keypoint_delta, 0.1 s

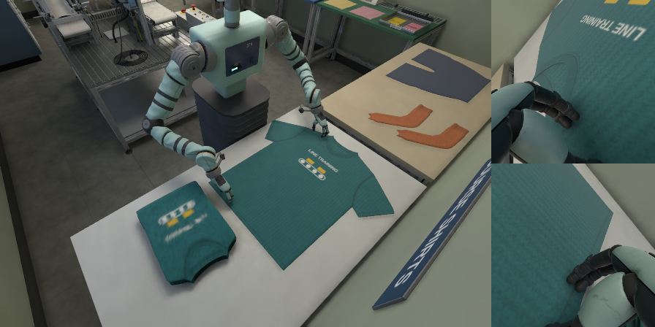R -84 914 552, 1 100 -2, 63 -2 -78, 48, tips 12 9 104, 18 69 105, 3 70 105. L 401 914 945, 1 100 -2, -63 2 78, 48, tips 13 -9 104, 17 -70 105, 3 -70 105. Base. Camera 928, 0 78 62, 100 0 0

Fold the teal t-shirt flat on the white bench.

R500502500517499478483501520t501520497i500488499m500493499 L501502500514500481483501520t500482498i500511499m500506499 B500500500
